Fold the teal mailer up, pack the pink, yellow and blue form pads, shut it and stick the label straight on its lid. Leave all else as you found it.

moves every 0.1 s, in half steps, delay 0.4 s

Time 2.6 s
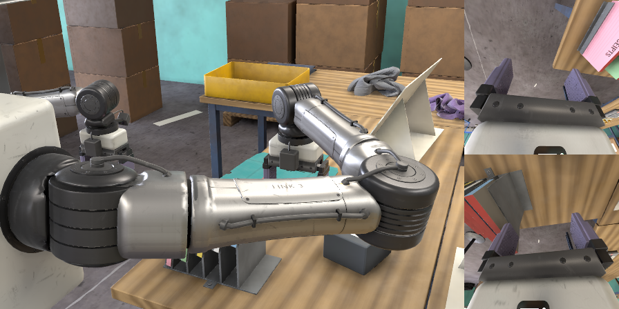C523 R529620480500600500590500456094e552583402 L427626517500600500590500456094e346590526

hold
R500496500 L500496500
R500488500e500488500 L500488500e500488500
R500476500e500474500 L500476500e500474500
R501464502e500462500 L501464502e500464500
R500454500e500458500 L501454502e500458500
R500446500e501454502 L500446500e500452500
R500448500e500454500 L500448500e501450502
R500458500e500460500 L500458500e500458500
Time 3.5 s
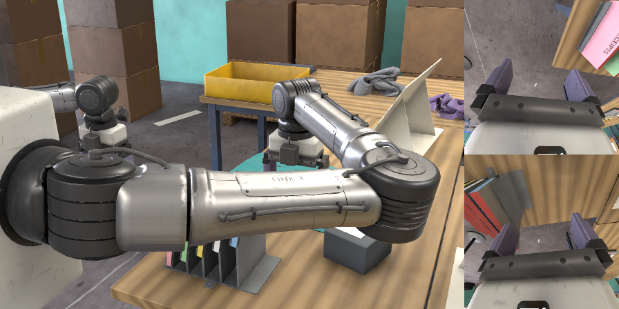C523 R529617480500600500590500456094e552581402 L427623517500600500590500456094e346587526

R500462500e500460500 L499462498e500462500
R500462500e500460500 L499462498e500462500
R500462500e500462500 L500464500e500462500
R500460500e500462500 L500460500e500462500
R500462500e500462500 L500462500e500462500
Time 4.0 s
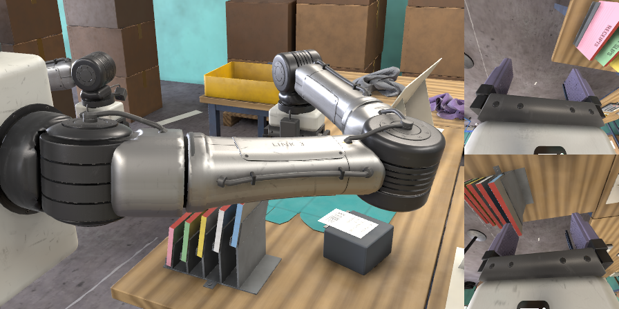C523 R530604480500600500590500456094e552569402 L427610517500600500590500456094e346575526

R500464500e500462500 L500464500e500462500
R500464500e500462500 L500462500e500462500
R500464500e500462500 L500462500e500464500
R500464500e500464500 L500464500e500464500
R500464500e500466500 L500466500e500464500
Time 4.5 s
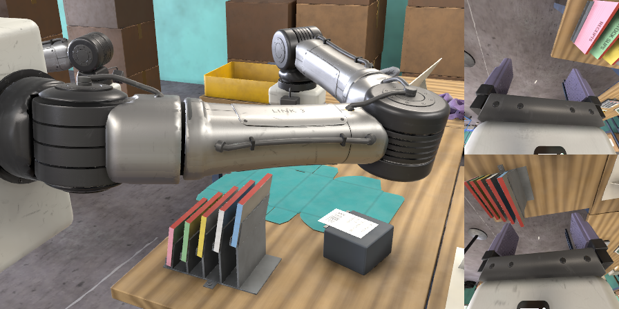C523 R530593480500600500590500456094e552559402 L427600517500600500590500456094e346565526

R500464500e500466500 L500466500e500464500
R500466500e500464500 L500466500e500466500
R500466500e500466500 L500466500e500466500
R500468500e500466500 L500468500e500468500
R500476500e500470500 L500476500e499472498
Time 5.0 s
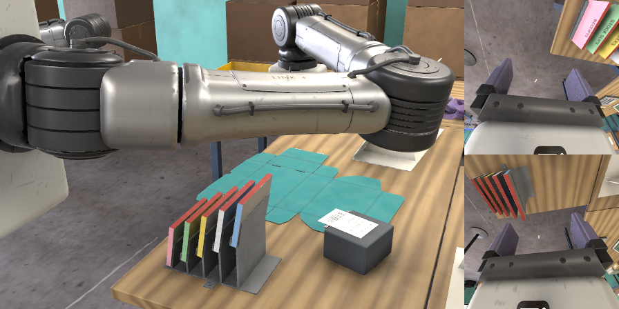C523 R530584480500600500590500456094e552549402 L427590517500600500590500456094e346555526

R500488500e499480498 L500488500e499480498
hold
hold
L500498500
hold
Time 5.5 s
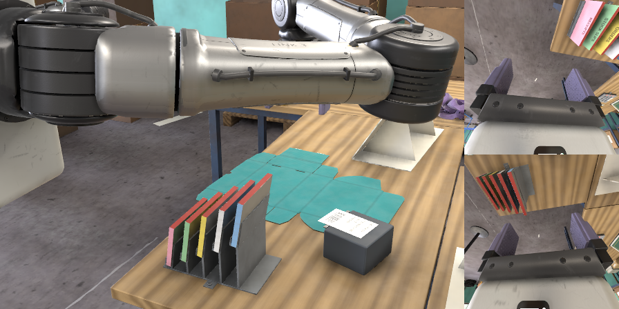C523 R530576480500600500590500456094e552540402 L427582517500600500590500456094e346547526

hold
B503500500
B509500499
B517500498
B526500497
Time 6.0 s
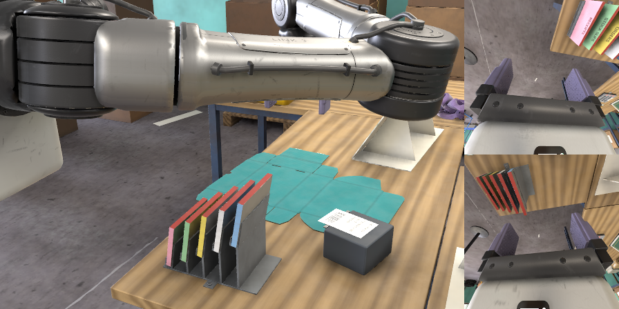C523 R530576480500600500590500456094e552539402 L427582517500600500590500456094e346545526

R501498502 B534500496
B541500495
B548500494
B554500494
B560500493
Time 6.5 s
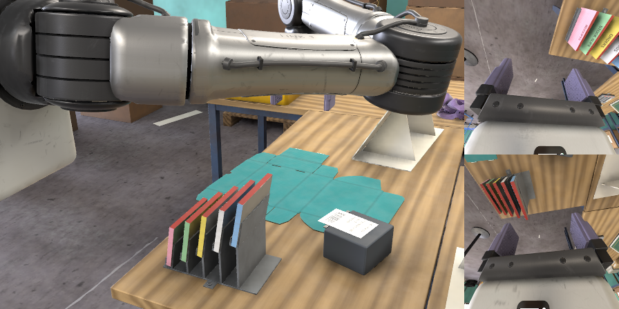C523 R534576487500600500589500455094e555539407 L431582524500600500589500455094e349545532

B564501493
B567502492
B570502492
B572502492
B573502492
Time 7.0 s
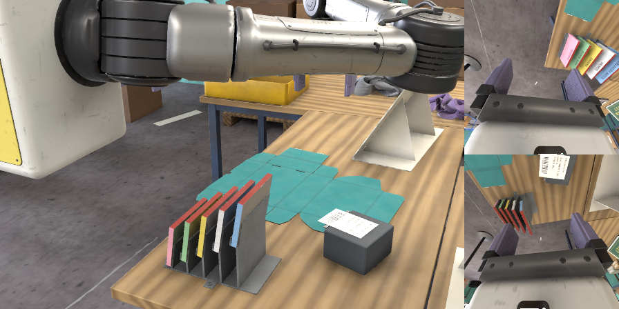C523 R548576509500600500588500453094e567539427 L446582549500600500588500453094e364545556

B572503492
B571504491
B569504492
B566503492
B561504493
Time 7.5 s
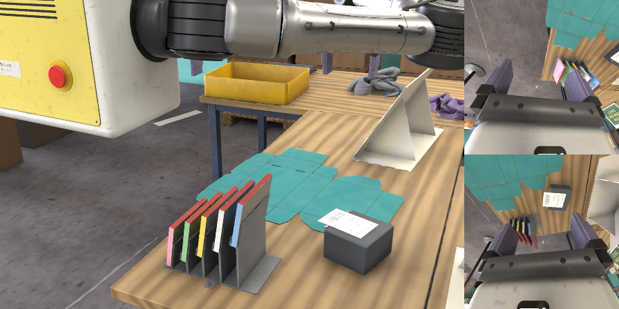C523 R567576539500600500587500451094e584539457 L467582582500600500587500451094e385545591

B556505493
B551504494
B545503495
B537503496
B530503497
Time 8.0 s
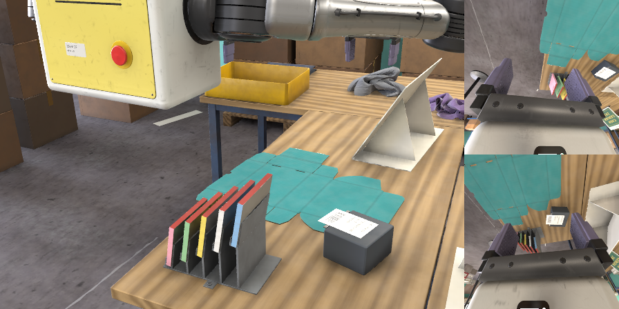C523 R585576567500600500585500448094e600539484 L486582612500600500586500448094e405545625

B522502498
B514501498
hold
hold
hold
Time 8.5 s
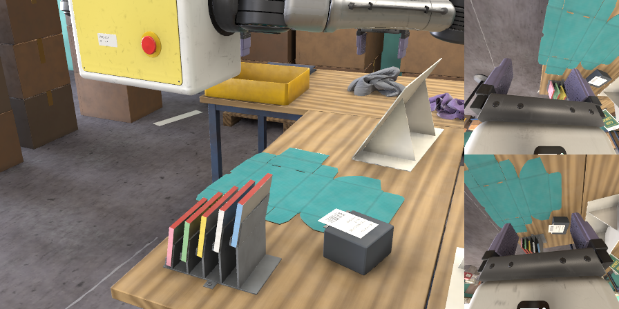C523 R595576583500600500585500447094e609539502 L497582631500600500585500447094e417545646

hold
hold
hold
hold
E498508
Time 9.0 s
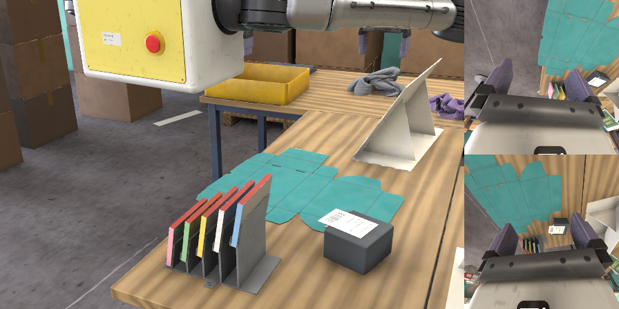C523 R597576584500600500585500447094e611539505 L498582632500600500585500447094e419545649

E493532
E486565
E480595
E477610
E477607
E482583
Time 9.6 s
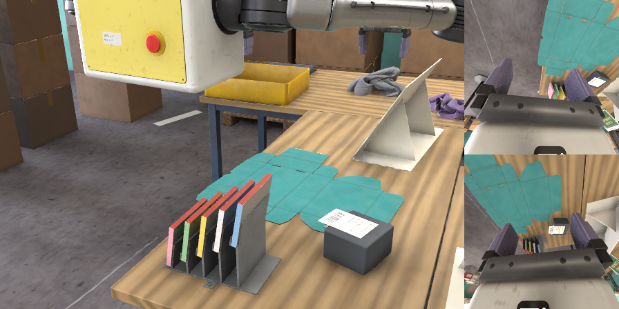C523 R597576585500600500585500447094e611539505 L498582632500600500585500447094e419545649

hold
hold
hold
hold
hold
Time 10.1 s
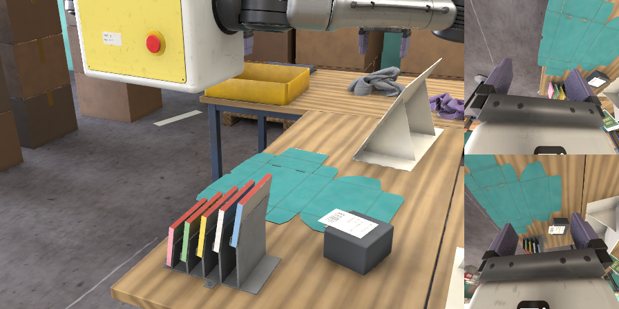C523 R597576585500600500585500447094e611539505 L498582632500600500585500447094e419545649

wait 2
R470532483500510500460 L516540511503522501460
R443562465500522500460 L532580525506544501460
R429580455499526498460 L538602526508554502460
R431576458499526498500 L537598529510554501500
R429576459498526501460 L540598529508554502460
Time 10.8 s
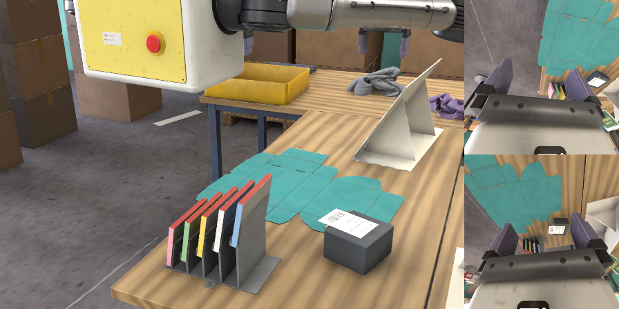C523 R596576584500600500584500446094e611539505 L499583633500600500584500445094e419545649

R430576457498526501460 L540598529508554502460e537528488
R431576458497524499460 L539600528508554502460
R429576459496524500460 L538598530509554499460
R429576459497526502460 L538598530509554499460
R431576458497526502460e487544501 L540598529508554502460
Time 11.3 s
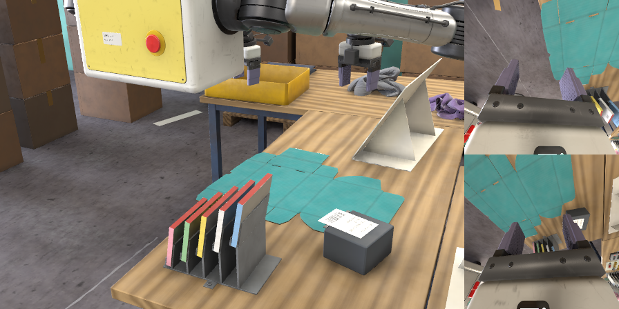C523 R578597573501600499569499428064e610548499 L509608640500600507549506413069e427555647

R431576458497526502467e485546502 L539600528508554502462
R432576460497526502500e481552503 L539598528510554501500
R428576458498526501500e477556501 L536600527510554501500
R430574457498526501500 L537600524508554502500
R429572455498524501500 L533602522508554502500
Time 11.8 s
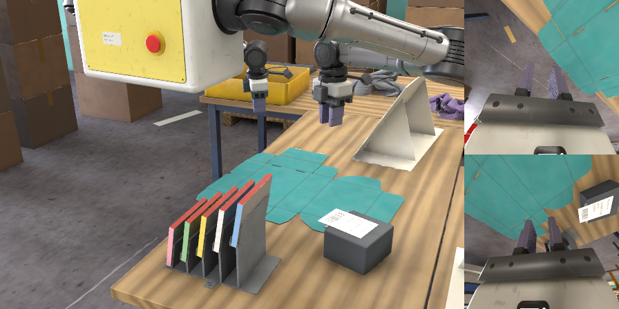C523 R559617562500600496550496414019e607559498 L519634648503599513502513401024e438563642

R429572455500524500500 L526598519507550500500
R429574455502526499500 L515576512504532500500
R432574456504526500500 L505548504
R433576457504526500500 L501522502
R436578458503526498500e452558481
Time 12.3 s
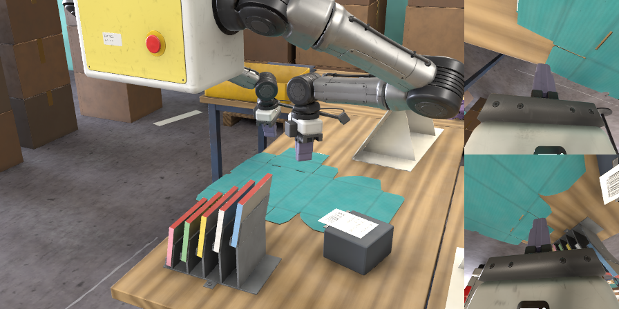C523 R541637551498600494529495404000e601574498 L528660654509598517456519412000e453575632

R439582460505526497500e451556482
R448582467505524497500e449550480
R469564477503514498500e463536486
R490540492e482516495
R501520502
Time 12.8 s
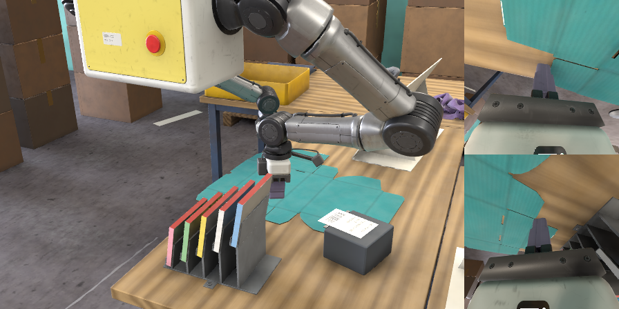C523 R523657539498600498505498400000e589591494 L529669655511598517448520417000e459581624

R501506502500500500500
hold
hold
R502510503 L500510504
R502520506 L502522506
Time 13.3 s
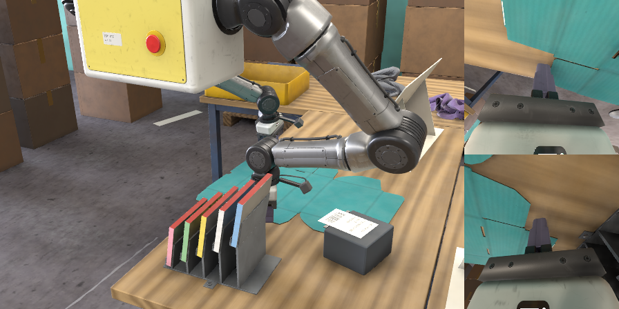C523 R517670536500600500496500400000e581599491 L530669655511598517448521417000e459581625

R499524503 L499526503
R498522501 L500524500502500499500
R498516501
L500506500
hold
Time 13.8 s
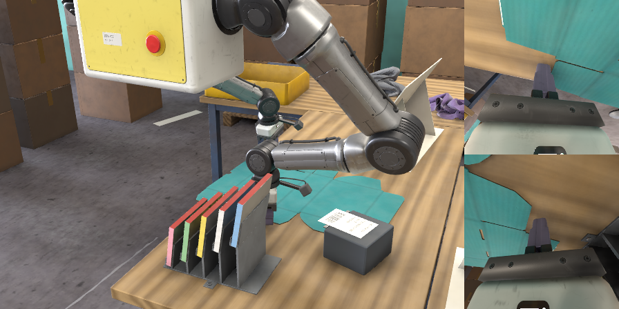C523 R517673537500600500496500400000e580600491 L530672656511598517448520417000e461582622

hold
R498502511 L502504489
R496500519 L502500480500500500500
R499500517502494499500 L480500480497494502500e475492520
R506500501500486500500 L454498491495486503500
R511500498500482500500 L435500498493482504500
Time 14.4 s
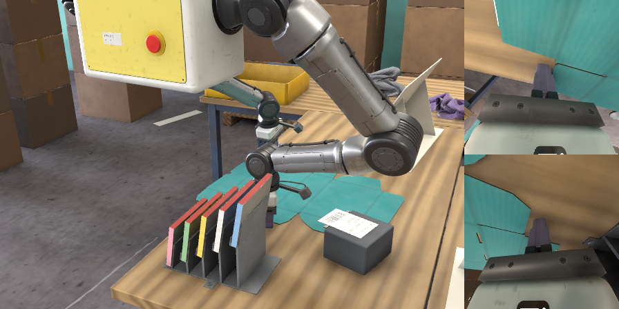C523 R517674536500600500496500400000e579600491 L529674656511598518448521417000e462583620

R513500499500480500500e515486509 L432502498492480503500
R516498499500478500500e518484510 L430502494492480503500
R519498500500476500500e517484508 L428502491490478504500
R517500501501476502500e516484506 L424504489490476504500
R518500503501476502500 L423506487490476504500
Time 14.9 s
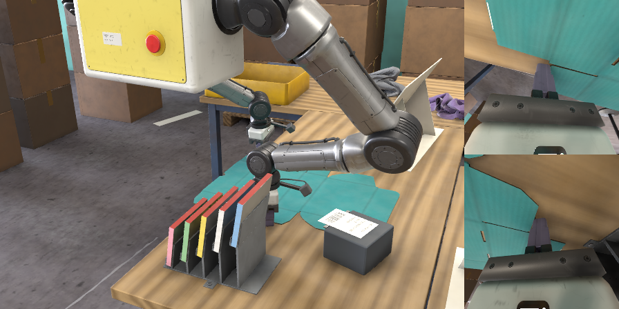C523 R518674538500600500506500400000e580600493 L520674654507599516456517412000e454582627

R520500506502474499500 L422506485489474502500
R523500509502472499500 L421504484489474502500
R525500513500472500500 L421502479489474502500
R528498515500472500500 L423502475489472502500
R532500520500472500500 L424500473491470501500e428492505
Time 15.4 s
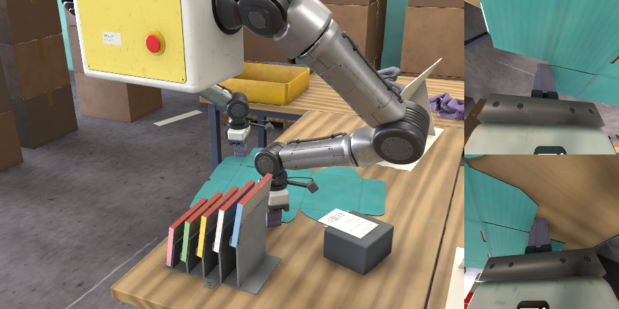C523 R523674538500600500527500404000e584596495 L500675651502600509475509404000e436581633

R531500523500470500500 L423500468496470500500e427490504
R533500526500468500500 L425500464498470501500
R539500532502468499500e520472528 L430502461500468500500
R547500537502466499500 L438500459499468498500
R550500542500466500500 L446500456499468498500
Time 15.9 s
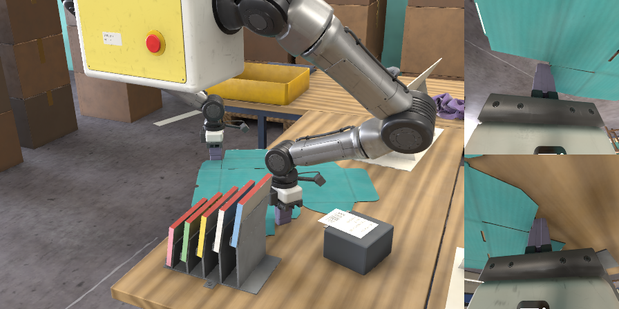C523 R530674541500600500550500414000e588591498 L479675645500600501501501400000e416580635

R551498539500468500500 L452500447500468500500
R551500536500468500500 L459500439500468500500
R546500532501466502500 L463500434500468500500
R542500533501466502500 L465500430500466500500
R540500536500466500500e510474531 L470502427500466500500e467512478
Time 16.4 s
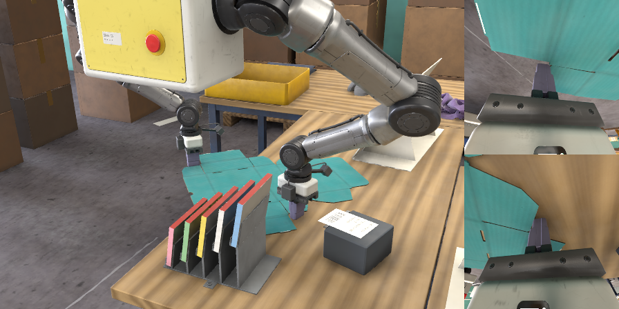C523 R540674549500600500574500432000e593585505 L462675634500600500530500405000e398579633

R541500543500468500500e507476538 L475502426500468500500
R541500550500468500500 L484500430500468500500
R541500550500468500500 L489500431499468498500
R542500559500468500500 L500500436499470498500
R539500558500468500500 L505500440500470500500
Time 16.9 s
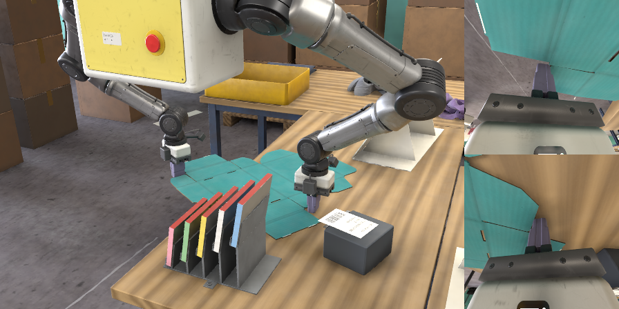C523 R552674558500600500590500457000e596578511 L452675615500600501557501418000e386582627

R539500558500468500500 L514500439498470501500
R541500561500470500500e493484545 L523500443500470500500
R543500565500472500500e489486547 L532500449500470500500
R548500572503472501500e486490545 L540500451499472498500
R549500566501472502500 L549500462500474500500
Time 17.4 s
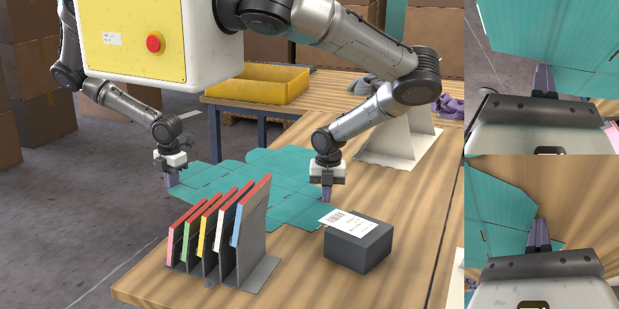C523 R563674572500600500599500485000e597574520 L450675598500600500578500437000e382588620

R552500567500474500500 L555500467500476500500e544536479
R550500556500476500500 L557498466500476500500e547534480
R548500553500478500500 L559496465500478500500e548534479
R547500548500480500500 L561496469500480500500e550532478
R547500544500482500500 L562498475500482500500
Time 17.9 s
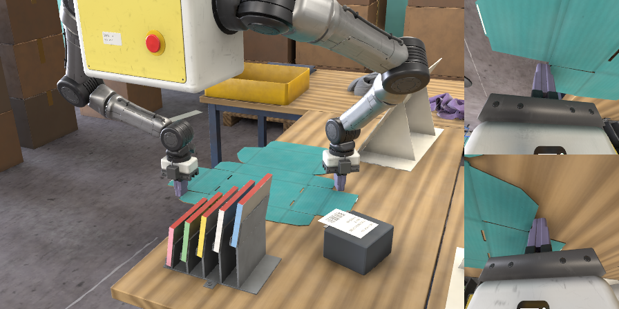C523 R575674588500600500599500511000e594571531 L460675585499600500591501459000e388598613

R545502538500484500500 L559498477500484500500
R537502533500486500500 L553500479499486498500
R522502519 L530500488
R506502506499496498500 L510500496
L500500500
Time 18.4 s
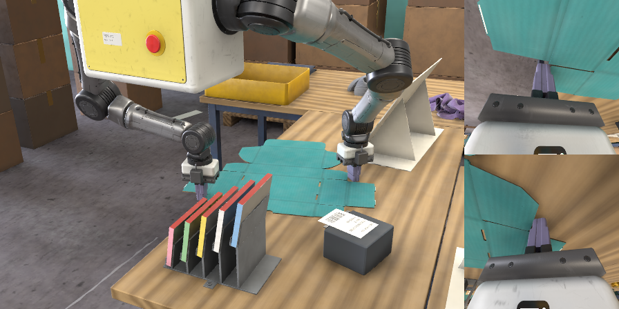C523 R588674602499600500596501529000e588573540 L475674577499600500597501477000e401606607

R499500498500500500500
hold
R500500500 L499500498
R506500506 L492498495
R514494510 L485494491
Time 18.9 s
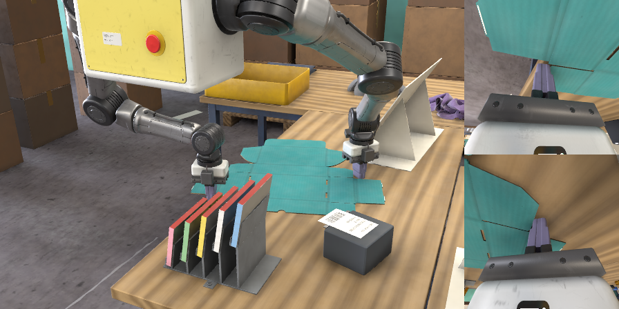C523 R592674605500600500594500534000e584575544 L481674575500600499598500482000e407609604

R511474507 L489476493
R505456504500504500500 L498456504
R502458503500520500500 L508450540e500478533
R496472505500536500500 L513456577e502468548
R492488505500546500500e507486503 L515470599e503466550
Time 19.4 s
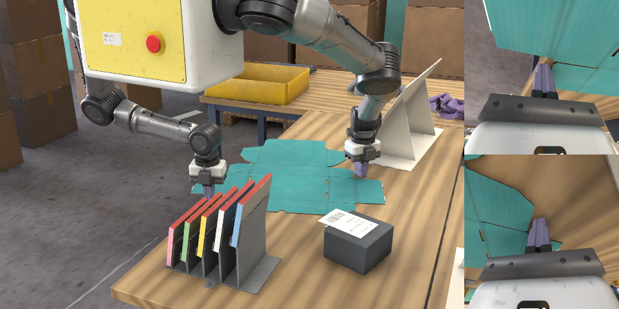C523 R594673606500600500594500534000e583575544 L479673574500600499598500482000e405609604

R495496503500548500500 L517482603e503468543
R497504502500548500500 L520492603e506470539
R497512502500544500500 L518498607e509472537
R495526503500528500500 L517504605e511474533
R498538501 L517508603
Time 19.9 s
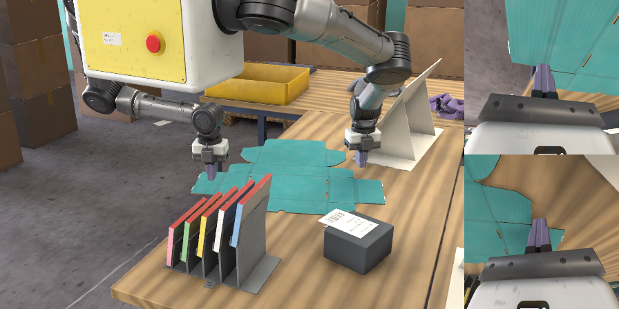C523 R593665607500600500600500508000e588569543 L482662589500600499598500482000e405603612

R500540500 L517520598
R500536500 L514532590
R500520500 L509540556
L505542518
L499542498
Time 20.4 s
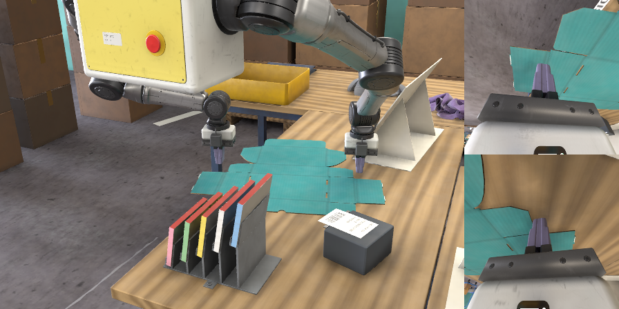C523 R592671608500600500598500482000e584573545 L486663617500600499598500482000e407596621

L499534498503500501500
L498518501
L499506498
hold
hold
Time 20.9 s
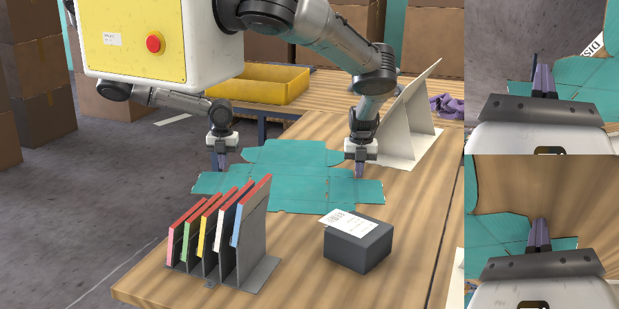C523 R592674608500600500598500482000e581576546 L488674627500600499598500482000e412597621

L500500500
hold
R496506500 L504498500
R483504503 L515496498
R479502504 L519494497
R481500503
R487500501
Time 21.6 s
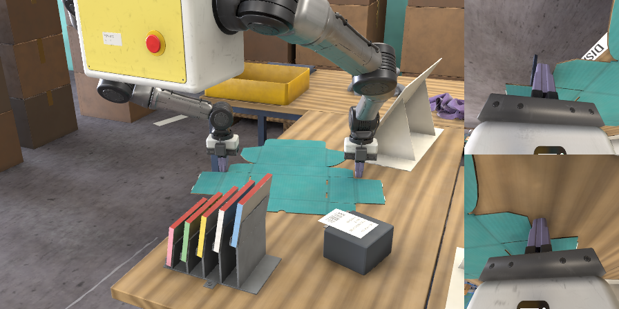C523 R592674608500600500598500482000e581576546 L488675627499600500598501482000e413598620

R489498502 L504496500
R492494503 L506492498
R492486503 L508486497
R490480504 L509478499e499490510
R488474503 L511472498e500488512
